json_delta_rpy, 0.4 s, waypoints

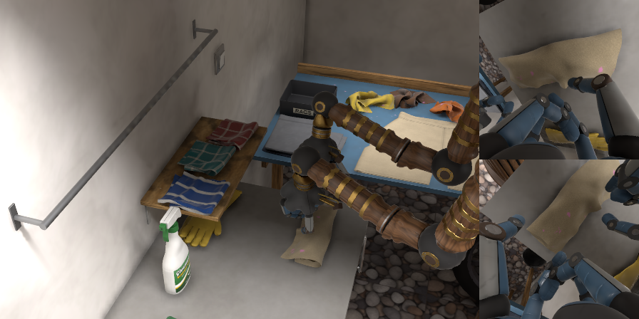R 545 -294 989, 0 27 -96, 100 0 0, 110, tips 0 -97 179, -25 0 113, 0 32 179, 7 0 165. L 551 -140 984, 6 -24 -97, -53 81 -24, 48, tips 0 38 180, -25 0 113, 0 -30 179, 15 0 150. Base. Camera 279 1205 2206, 27 -76 -59, -95 -32 -1

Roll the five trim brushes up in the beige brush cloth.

{"right": {"grip": 0.47, "thumb": {"thumb_x": 0.0, "thumb_y": 26.0, "thumb_z": 2.0}, "index": {"index_x": -0.7, "index_y": 0.0, "index_z": 0.7}, "middle": {"middle_x": 0.0, "middle_y": 3.0, "middle_z": 0.0}, "ring": {"ring_x": 7.0, "ring_y": 0.0, "ring_z": -7.0}}, "left": {"position": {"x": 0.1, "y": 0.0, "z": 0.0}, "grip": 0.20, "thumb": {"thumb_x": 0.0, "thumb_y": -9.5, "thumb_z": -3.7}, "index": {"index_x": -0.8, "index_y": 0.0, "index_z": 0.6}, "middle": {"middle_x": 0.0, "middle_y": -0.1, "middle_z": 0.7}, "ring": {"ring_x": 2.6, "ring_y": 0.0, "ring_z": -3.1}}}
